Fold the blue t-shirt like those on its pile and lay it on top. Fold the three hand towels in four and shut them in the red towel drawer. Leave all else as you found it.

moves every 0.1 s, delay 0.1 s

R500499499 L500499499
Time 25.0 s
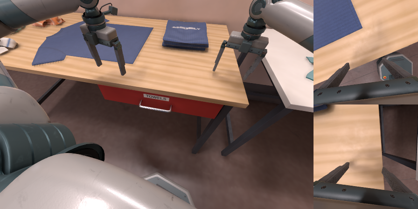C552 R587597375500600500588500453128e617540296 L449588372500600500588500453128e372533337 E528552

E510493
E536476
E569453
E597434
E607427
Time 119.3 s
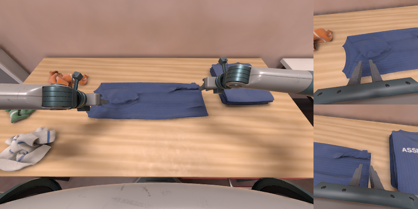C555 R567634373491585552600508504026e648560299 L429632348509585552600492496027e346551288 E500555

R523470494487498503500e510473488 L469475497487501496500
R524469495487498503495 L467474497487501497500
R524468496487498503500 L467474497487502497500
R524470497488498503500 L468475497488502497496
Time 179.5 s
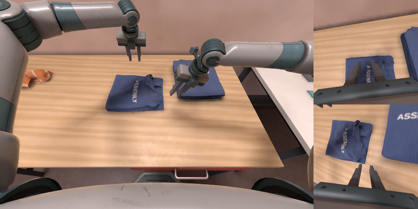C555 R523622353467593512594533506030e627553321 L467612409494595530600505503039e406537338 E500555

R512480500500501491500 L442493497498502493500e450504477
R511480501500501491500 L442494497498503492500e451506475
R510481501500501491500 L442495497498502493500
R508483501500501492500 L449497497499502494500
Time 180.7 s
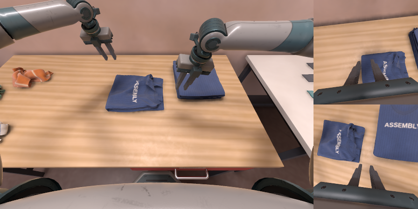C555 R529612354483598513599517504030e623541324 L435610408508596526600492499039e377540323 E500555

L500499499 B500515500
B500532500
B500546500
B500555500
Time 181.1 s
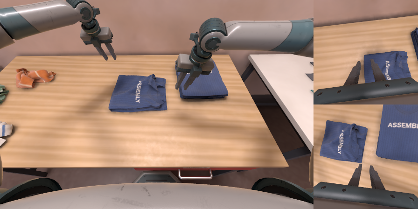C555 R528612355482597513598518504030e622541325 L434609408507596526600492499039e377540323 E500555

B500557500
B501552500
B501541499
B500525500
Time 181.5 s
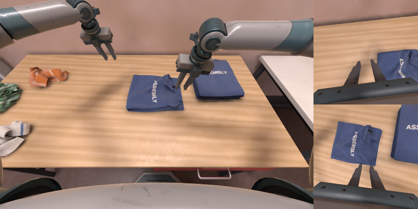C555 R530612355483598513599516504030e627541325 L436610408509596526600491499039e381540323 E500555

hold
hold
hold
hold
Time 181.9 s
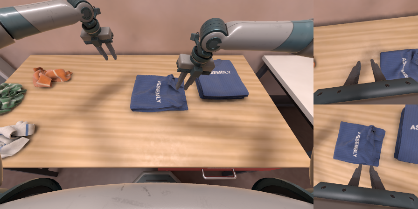C555 R529612355483598513598517504030e623541324 L436609408508596526600492499039e377540323 E500555

hold
R497499499
hold
hold
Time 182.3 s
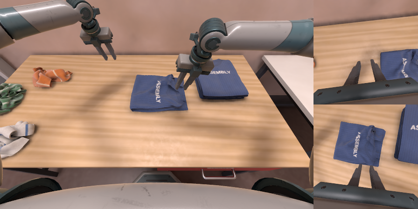C555 R529612355483598513599517504030e623541324 L435610408508596526600492499039e378540323 E500555

hold
hold
hold
hold
R492499499500500499500 L504500499499501500500
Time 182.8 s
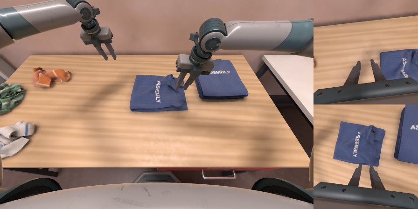C555 R529612355483598513598517504030e623541324 L435610408508596526600492499039e377540323 E500555

R483499499499500498503 L508502499498501499500
R470500499499500496500 L514505500497502499500
R461501499498501494500 L517508501496503498503
R454502499498500493500 L521510501495504498500
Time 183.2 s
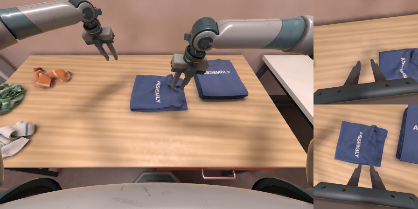C555 R523612355485598512599514504033e618541328 L438611408509597524600491498040e378540324 E500555

R451502499498501492503 L522512501495504497500
R450504499498500492500e432494527 L523512500495504497500
R451505499498501492500 L523513500494505497500
R452506499498500492500 L522514500494505498500
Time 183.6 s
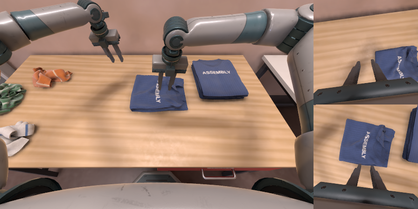C555 R508613355494599510600506503036e598539337 L445615409513598518599488494042e384543328 E500555

R454507499497501492504 L521515501494505498500
R457508499498500492500 L521515501494504498500
R459509499498501492500 L519516500494504497503
R461510499498500492500 L519516500494504497500
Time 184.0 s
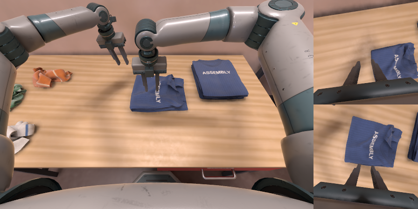C555 R493616355504600506600496502040e577538343 L452620409516598510598485490042e391547332 E500555

R463511499498501492504 L517516499495505497500
R466512499498500492500e444505500 L517517500495505498500
R468512499498500492500 L515517500495505498500
R470512499498500492500 L514518499494504498500e526513509
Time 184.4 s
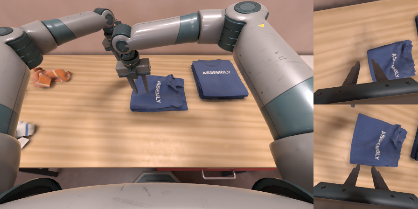C555 R481620355513599503599487502044e558540344 L457626410520598503597481486045e398551335 E500555

R472514500498501492500 L513518499495504498500
R475517499498501494500 L512519499
R476520500499500496503 L512520499
R479526500 L510521499
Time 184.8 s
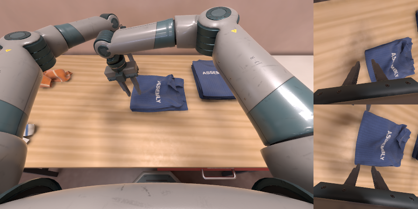C555 R472625355522598500598478502044e541542342 L461632410522597496596478483045e405555337 E500555

R481532500 L510521499500500500500
R483536500 L509521498
R486537499 L507521498
R489533499 L505517499
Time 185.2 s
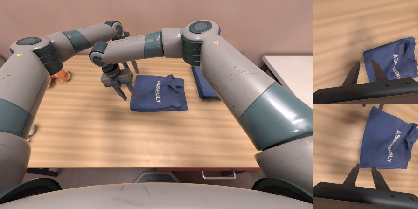C555 R465635355523597500597477502047e532550341 L464639410522597496596477483045e408559338 E500555

R492526499 L504514499
R496516499
hold
hold
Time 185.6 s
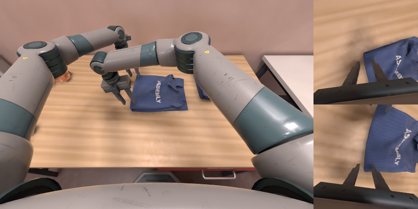C555 R463644355523597500597477502047e528556339 L465644410522597496596477483045e410563338 E500555

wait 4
R502499500 L502499498
hold
hold
L502499499
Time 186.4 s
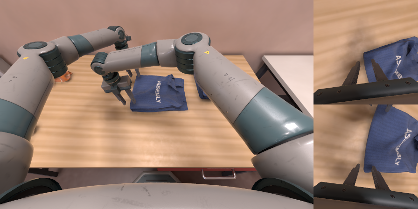C555 R463644355523597500597477502047e528557339 L465644410522597496596477483045e410563338 E500555

hold
hold
hold
R502501499 L501501498
R502505498 L501506498
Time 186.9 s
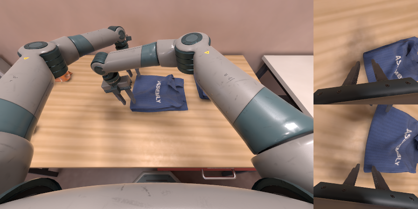C555 R463644355523597500597477502047e528557339 L465644410522597496596477483045e410563338 E500555

R503510498 L502511498
R503514499 L503515499
R503516499 L503517499
R503517499 L503517498
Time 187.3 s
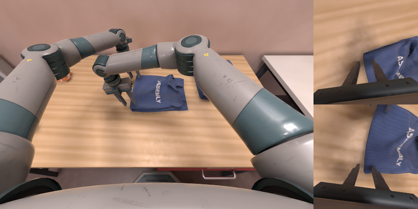C555 R463648355523597500597477502047e529559339 L466648410522597496596477483045e411565338 E500555

R503516498 L503516498
R503515498 L503515498
R503512499 L503514498
R502509499 L502510498
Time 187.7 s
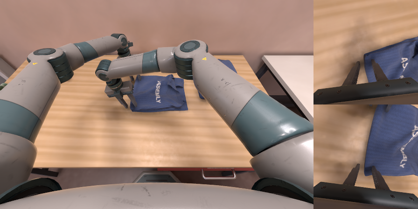C555 R464653355523597500597477502047e529562339 L466654410522597496596477483045e412568338 E500555

R502506499 L501506499
R501503499500501501500 L501505499
L501504499
R501502499 L501503499
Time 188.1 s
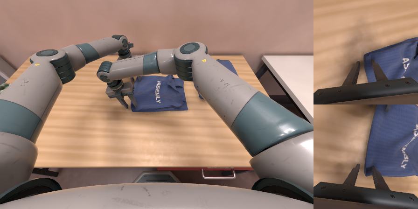C555 R464654356522598501597478502046e529564339 L466655410522598496596478483045e413570339 E500555

hold
hold
L501502499
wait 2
R501501499500500499494 L502502499500500499495
R502501499
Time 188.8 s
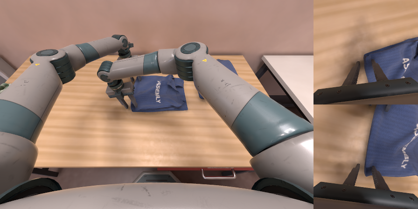C555 R464654356522598500598478501046e529564339 L466654410522598496596478483045e413569339 E500555

R503501499500500500494 L503501498500500500495
R504500499 L504501498
R504500499500500500494 L504500498500500500494
R504500499 L505500498
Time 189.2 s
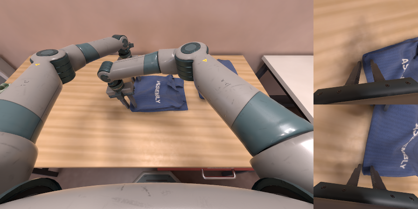C555 R465655356522597500597478501029e530564339 L467655410522598496596478483029e414569339 E500555

R504500498500500500493 L504500498500500500493
R504501498
R504501499500500501494 L503501498500500500494
R504501499 L504501498
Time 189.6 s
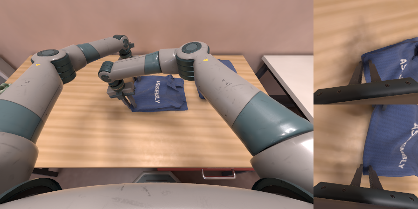C555 R466654356523597500597477501017e530564339 L468655410522597496596478483017e414570339 E500555

R503501499500500500493 L504502498500500500493
R504502499
R504502498500500500495 L504502498500500500495
hold
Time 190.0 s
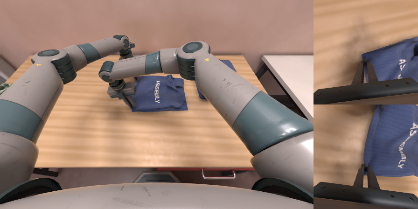C555 R466654356523597501597477501009e531564339 L469655410522597496596477483009e414570339 E500555

R505501499500500500495 L504502498
R505501499499500500495 L504501498
R505502499 L504502498
hold
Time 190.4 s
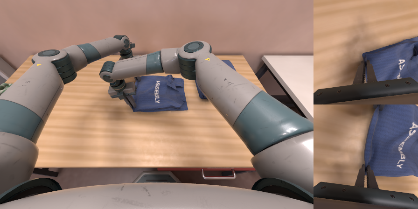C555 R467654356523597501597477501008e532564340 L469654409523597496596477483008e415570339 E500555

L503502498
hold
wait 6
R505497499 L505497499
R508492499 L508492499
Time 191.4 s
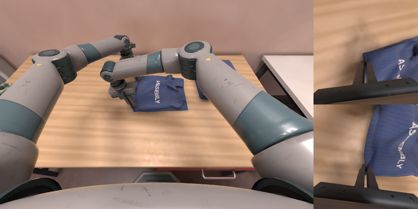C555 R468654356522597500597478501008e532564340 L470655409522597496596477483008e415570339 E500555

R512485499 L512485499
R515478499 L516478498
R518470499 L519469498
R521463499500500500500 L521463498
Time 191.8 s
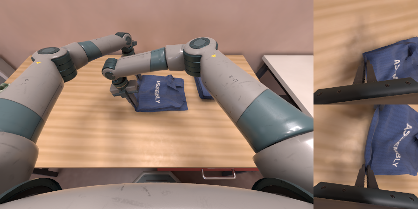C555 R471650355522597500597478501007e536561340 L473650409522597496596477483008e416568339 E500555

R523458498 L523457499
R525454499e527469506 L524453499
R526450499 L525450499
R527447499 L526447498
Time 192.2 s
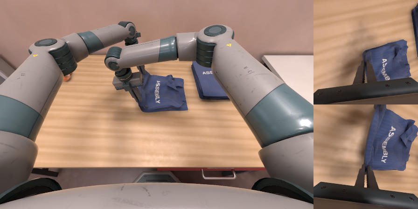C555 R478637355522598501598478501007e544553343 L480637409522597496596477483008e418562341 E500555

R527444498 L527444498500499500500e521469507
R528442498500499499500 L526442498
R528441498 L525440498
R527440498500498500500 L524439498500499500500
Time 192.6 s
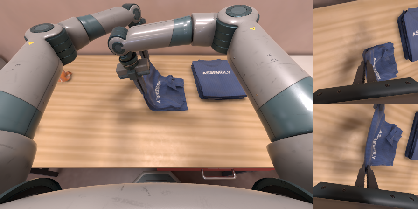C555 R486619355522598501598478502007e554542344 L488620409522597496596477484008e422552342 E500555

R524440498499498500500e525463495 L521440498500498500500
R522440498499498500500 L519440498e523469501
R519441498499498499500 L515442498500498500500e522467500
R517442498500497499500e513459490 L510442499500497500500
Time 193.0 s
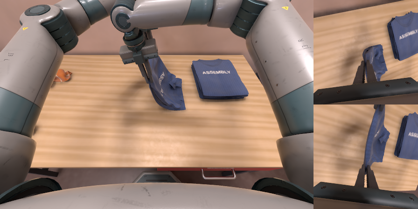C555 R494600355522598501598478504007e562529343 L495600409522597497596477486008e427541343 E500555

R517442499500494499500e512454487 L506442498500494500500
R519441499500490499500e514453485 L501440498500490499500
R521439500500486498500e515449481 L496438497500486499500
R523440500500483498500e517452480 L492439497500483498500
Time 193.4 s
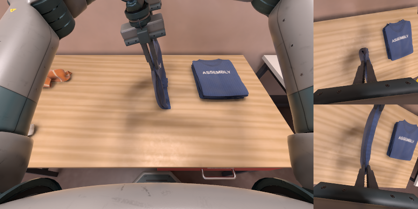C555 R499581355522597503597478511007e567515339 L497581409523597498597477492008e431530342 E500555

R524444501500481497500e517452477 L488444496500481498500
R524450502500480497500e518460478 L486450494501480498500
R523460504500479497500e517473483 L485461493501479498500
R520470505500480498500e517485489 L485470492501480498500
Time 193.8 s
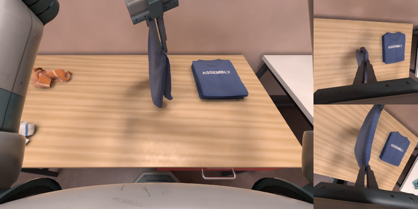C555 R507564356523597508592475530007e573499332 L493564408525597504596475513008e427520340 E500555

R518479506500480498500 L484479493500480498500
R517484507501481498500 L484484492500481498500
R516487508501481498500e516494493 L484487491501481498500
R516488509501481498500e515489490 L485488490501481498500
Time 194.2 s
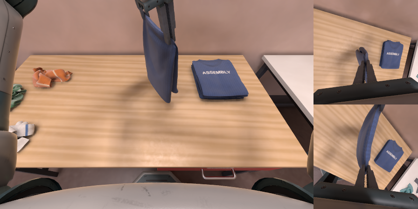C555 R513557359523596513583473550007e579495328 L488557406525596510590473533008e419515337 E500555

R515489509501481498500e515490490 L486489489501481498500
R515489510502480498500 L486489488501481498500
R514491512502480498500 L486490488501481499500
R513491513502480498500 L487491488501481499500
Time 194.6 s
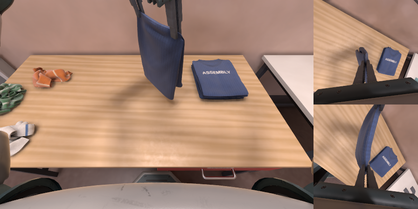C555 R518554362521596519570471566007e584491325 L483554403524596517581471551008e411513334 E500555

R513492514502480498500 L487492488502480499500
R512492515502480498500 L487492487502480498500
R512492516502480498500 L488492485502480498500
R510493517502479498500 L489492485502480498500
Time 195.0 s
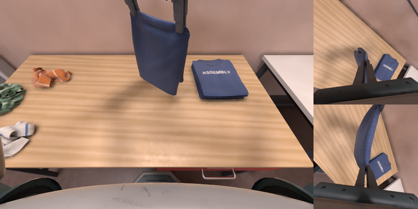C555 R521551367518595526553469579007e590493324 L479552400521595523567468567008e403510330 E500555

R509493518503479499500 L490493484502479499500
R508495519503479499500 L490494484502479499500
R508495520503479499500e515509499 L491495483502479499500e491487490
R507495520503479499500e514509499 L492495483502479499500
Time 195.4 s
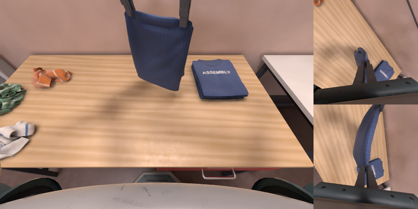C555 R524550373512594532533466588007e595495324 L476550395516594530550466580008e398507326 E500555

R505495521503478499500e513510500 L493495483502478499500
R503496521503478499500e512512502 L494496483503478500500
R502497520503479499500e510513503 L495497484503480500500
R501498519503482500500e509512503 L497498485502482500500
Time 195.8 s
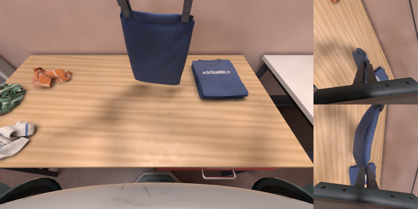C555 R526549381505593536511463592007e600498324 L473549390509593536529463588008e396502323 E500555

R501499515503485500500 L497499487502485500500
R500499512502488500500 L498498489501488500500
L499498492
R499498503501496500500 L499499495500496500500
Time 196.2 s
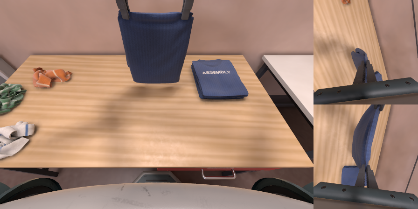C555 R526549386499592539495461592007e602501324 L472549386503592539514461591008e395499321 E500555

hold
hold
hold
hold
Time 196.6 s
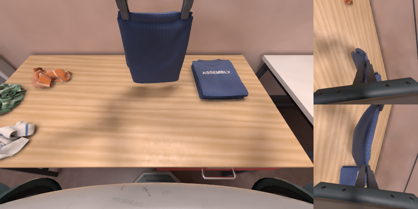C555 R526549386498592539494461592007e603502324 L472549386502592539512461591008e396499321 E500555

R501499498
hold
hold
hold
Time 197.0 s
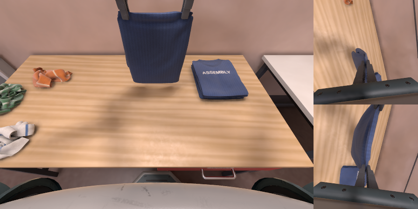C555 R526549386498592539494461592007e603502324 L472549386502592539512461591008e396499321 E500555

hold
hold
B500499500
B500493500
L501498499 B500484500
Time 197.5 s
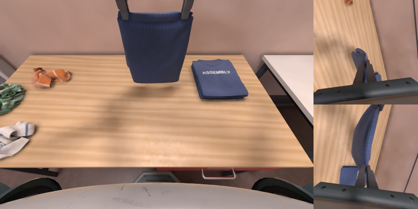C555 R526549386498592539494461592007e603502324 L472549386502592539512461591008e396499321 E500555

L503498499 B500473501
B500463500
B500454500
B500447500
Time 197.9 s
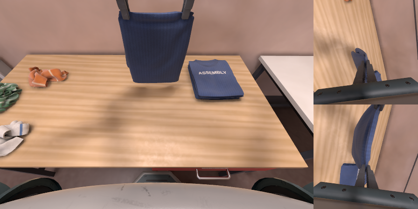C555 R527549386499592539494461592007e605502324 L473549386503592539512461591008e398499321 E500555

B500441501
B500435501
B500431501
B500428501
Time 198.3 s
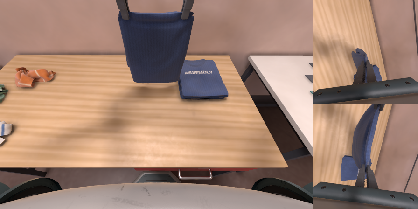C555 R526549386498592539494461592007e603502324 L472549386502592539512461591008e396499321 E500555

B500427501
B500427501
B500429500
B500432500
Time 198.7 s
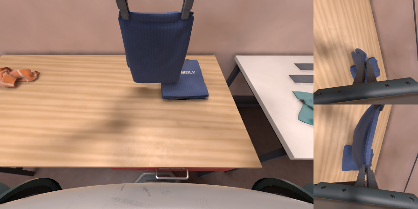C555 R526549386498592539494461592007e603502324 L472549386502592539512461591008e396499321 E500555

B500437501
B500443501
B500450500
B500458500
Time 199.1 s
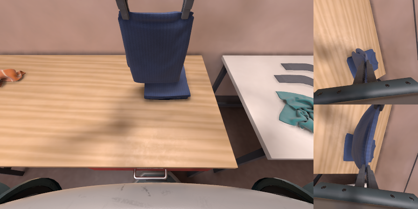C555 R526549386498592539494461592007e602502324 L472549386502592539512461591008e395499321 E500555

B500467501
B500477500
B500487500
hold
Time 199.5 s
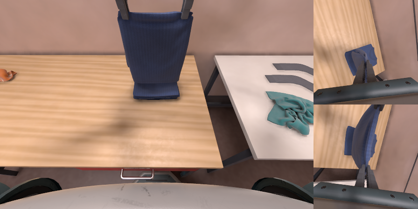C555 R525549386498592539494461592007e601502324 L472549386502592539512461591008e395499321 E500555

hold
hold
hold
hold
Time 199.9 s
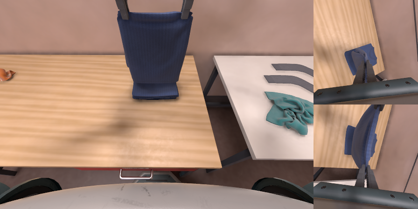C555 R526549386498592539494461592007e603502324 L472549386502592539512461591008e396499321 E500555

hold
hold
hold
hold
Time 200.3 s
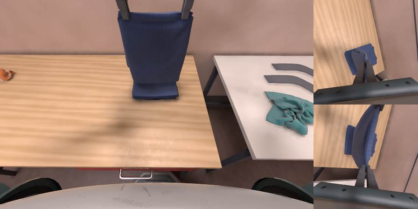C555 R526549386498592539494461592007e603502324 L472549386502592539512461591008e396499321 E500555

hold
hold
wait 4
R500499504 L499499504501500500500
R499499510501499500500 L499499510
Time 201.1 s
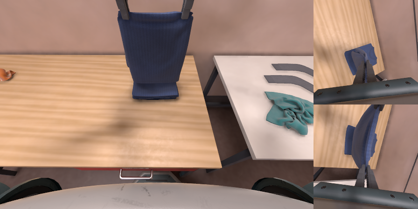C555 R526549386498592539494461592007e603502324 L472549386502592539512461591008e396499321 E500555

R499499518 L498499517502499500500
R499499523502500500500 L498499523503499500500
R498499529503500500500 L498498528503500500500
R498498533504500500500 L498498533504500500500
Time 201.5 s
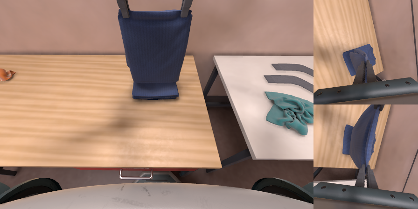C555 R526549391498592540493460591007e601503326 L472549391502592540512460591008e397500322 E500555

R498498538505500500500 L498497538504500500500
R498498541505500500500e481505510 L498498542505500500500e515508511
R498498544506500500500 L498498545505500500500e517508511
R498498545506500500500 L497498546506500500500e518508512
